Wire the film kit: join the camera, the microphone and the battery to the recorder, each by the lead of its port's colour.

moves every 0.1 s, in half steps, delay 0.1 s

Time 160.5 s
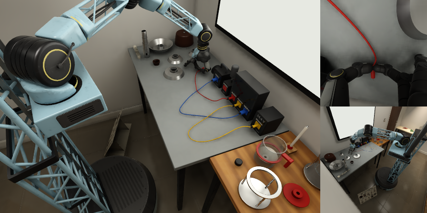C546 R556689513504600508436496577000t500486656i530612667m500509659r470613667e462554478

R500456500t500503499i500492505m500495498r500492505
R500468500r500492505
R500484500i500494503m500494497r500492505
hold
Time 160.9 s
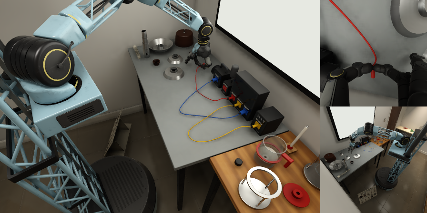C546 R556682513504600508436496577001t500485657i530604672m500509660r470603673e461549478

Ri500496502r500497502
Ri500495502
R499498495
R490488481502504501500i500496502r500501499
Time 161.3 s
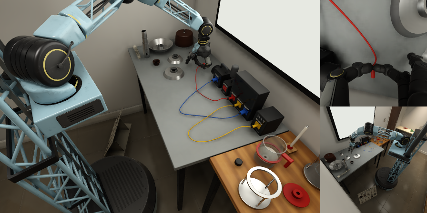C546 R556682513504600508436496577001t500485657i530597675m500509660r470601675e461549478

R479474460502508504500
R470458439504510505500e487424486
R465452424504512505500t500504498i500498500m500493496r500498500e491412479
R466454411506512506500t500505498m500492496r500497501e497414473
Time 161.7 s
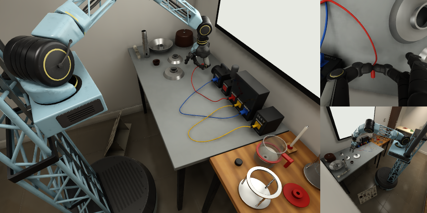C546 R551675502503599511442492581001t500485657i530595676m500509660r470601674e459536476

R468462403505512507500t500506497m500490495r500496502e504424470
R475474398505514507500t500507497m500489494r500496502
R482482395505514507500t500508496m500488493
R488490392505514507500t500507497m500489494r500497501
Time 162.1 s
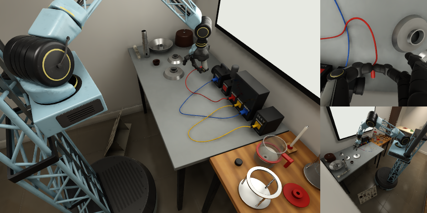C546 R545669482500599515450487585000t500486657i530594676m500509660r470596676e461522469

R494494390506514506500t500506497m500490495
R500504392506512506500t500505498i500500501m500491496
R511512393506512506500t500504498m500493497
R524524398508514507500
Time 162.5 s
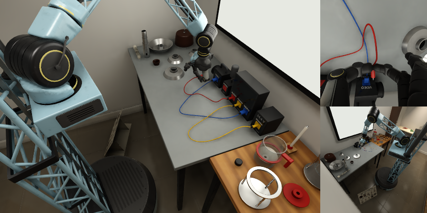C546 R545669460498598520458481589000t500486658i530595676m500509660r470594677e470516460

R537532408508514507500m500493496
R551540435507514504500
R559546465507514504500
R556540491505510503500
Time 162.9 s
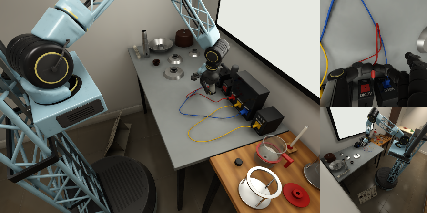C546 R555677446497597526468475591000t500486658i530594677m500509660r470594677e485523452

R545530503503508502500
R525516505t500505497i500500499m500491495
Rt500505498m500493496
hold
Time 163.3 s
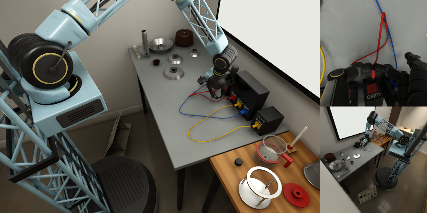C546 R561681447496596527472473592000t500486658i530594676m500509660r470594677e489528451

Ri500501500
hold
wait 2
R499500502
hold
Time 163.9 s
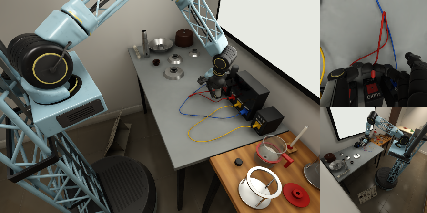C546 R561681447497596527472473592000t500486658i530595676m500509660r470594677e489528451

hold
hold
R521498503502498501500t500506497i500502499m500491495r500502499
R542498508t500509495i500504498m500486491r500504498
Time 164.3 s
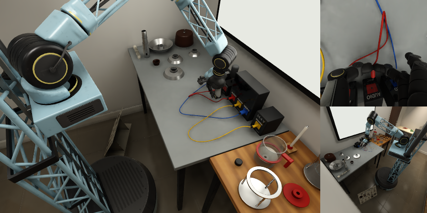C546 R562681447496596528471473592000t500486658i530595676m500509660r470594676e490529450

R546498508t500512493i500503499m500482488r500503499
R534500508i500500499r500501500
R521502508i500498501m500481488r500499501
R513506505r500498501
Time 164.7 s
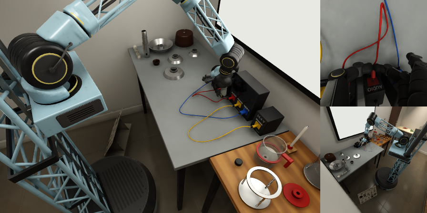C546 R569682449496596528471472592000t500487658i530596675m500509660r470597676e493533449

R510506503i500499501
R510504503r500498500
R510502503
R511500502501498498500
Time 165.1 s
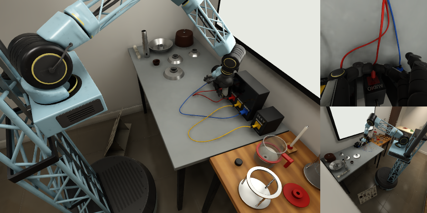C546 R571682450496596528471472592000t500487658i530595676m500509660r470594676e494534449

R509496505502492492500
R509494508504490489500t500513492i500499500m500480487
R509494508503492490500t500515490m500476484
R512496507t500518488m500473481
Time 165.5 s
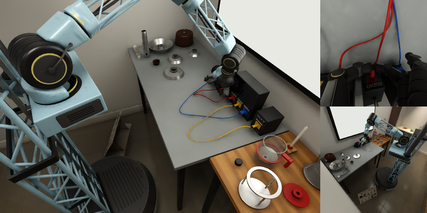C546 R572682451499596529465472589000t500486659i530594676m500508660r470594676e494533448

R514496508i500501500r500501500
R516494509t500516489i500503499m500476484r500503499
R518494508t500515491i500506497m500479487r500506497
R517494507t500513492i500508496m500483489r500508496
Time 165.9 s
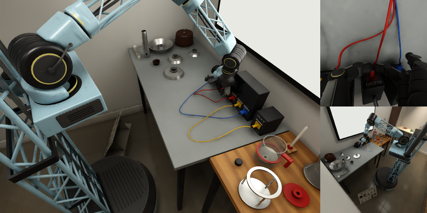C546 R574682451499596529465472589000t500486659i530597675m500508660r470597675e494534448

Rt500510494i500510495m500486492r500510495
Rt500508495i500510495m500489494r500510495
Rt500506496i500509495m500493496r500509495
Rt500505497i500508495m500494497r500509495
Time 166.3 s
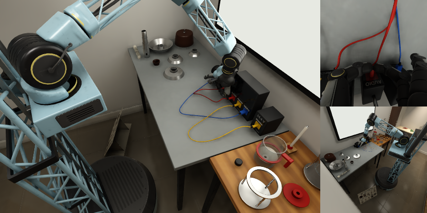C546 R574682451499596530465472589000t500486659i530609669m500508660r470608669e494534448

Ri500507495r500507495
R513496505i500506496r500505496
R508496502i500505496r500506495
R502496501
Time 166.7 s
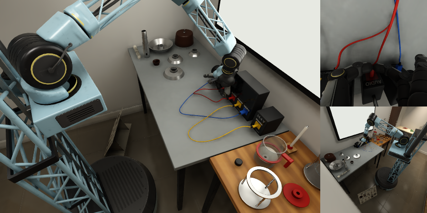C546 R574682451500596530465472589000t500485660i530616664m500508661r470612667e494534448

R498498499i500503498
R496498500i500501499
R496498500
hold
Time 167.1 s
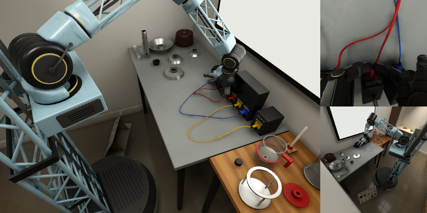C546 R573682451500595530465472589000t500485660i530618663m500508661r470618663e494533449

hold
R500500500500500500500
hold
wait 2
Rm500494497r500504497
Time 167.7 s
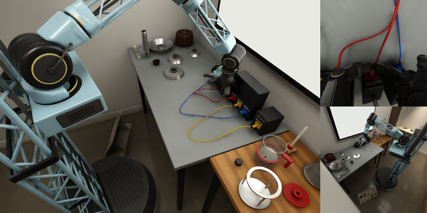C546 R573682451500596530465472589000t500485660i530618663m500508661r470618663e494533448

Rt500502497i500502498m500499498r500505496
Rt500497498i500505496m500506499r500505496
Rt500495498i500506495m500509499r500504496
R498498499t500495499i500505496m500509500
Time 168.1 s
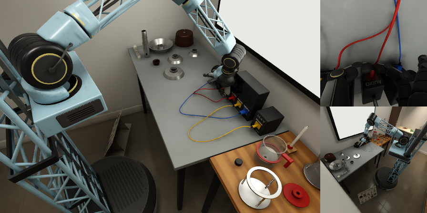C546 R573682451500595530465472589006t500483658i530622659m500513660r470623659e494533448

hold
Rm500502500
hold
R496496500
R486484496
